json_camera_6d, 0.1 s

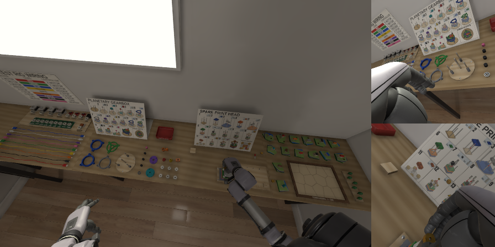R 250 278 835, 0 53 85, -14 -84 53, 11, tips 15 33 124, 22 60 126, 5 59 125, -11 40 63, -27 38 57. L -380 394 567, 0 53 85, 47 75 -47, 96, tips 15 12 123, 26 -105 124, 5 -106 125, -16 -106 122, -40 -102 103. Base. Head -28 58. Camera 961, 0 -53 -85
{"right": {"position": [0.250, 0.278, 0.835], "rotation": [-0.991, 0.117, -0.070, -0.136, -0.838, 0.528], "gripper": 0.011, "thumb": [0.015, 0.033, 0.124], "index": [0.022, 0.060, 0.126], "middle": [0.005, 0.059, 0.125], "ring": [-0.011, 0.040, 0.063], "little": [-0.027, 0.038, 0.057]}, "left": {"position": [-0.380, 0.394, 0.567], "rotation": [0.883, -0.398, 0.248, 0.469, 0.749, -0.468], "gripper": 0.096, "thumb": [0.015, 0.012, 0.123], "index": [0.026, -0.105, 0.124], "middle": [0.005, -0.106, 0.125], "ring": [-0.016, -0.106, 0.122], "little": [-0.040, -0.102, 0.103]}, "base": [0.000, 0.000, 0.000], "head": [-0.488, 1.013]}

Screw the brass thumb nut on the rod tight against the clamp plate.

{"right": {"position": [0.250, 0.277, 0.836], "rotation": [-0.965, -0.221, 0.140, 0.261, -0.817, 0.514], "gripper": 0.000, "thumb": [0.016, 0.043, 0.121], "index": [0.021, 0.054, 0.124], "middle": [0.005, 0.055, 0.124], "ring": [-0.011, 0.040, 0.060], "little": [-0.027, 0.038, 0.056]}, "left": {"position": [-0.381, 0.394, 0.567], "rotation": [0.883, -0.397, 0.249, 0.469, 0.749, -0.468], "gripper": 0.096, "thumb": [0.015, 0.012, 0.123], "index": [0.026, -0.105, 0.124], "middle": [0.005, -0.106, 0.125], "ring": [-0.016, -0.106, 0.122], "little": [-0.040, -0.102, 0.103]}, "base": [0.000, 0.000, 0.000], "head": [-0.487, 1.013]}
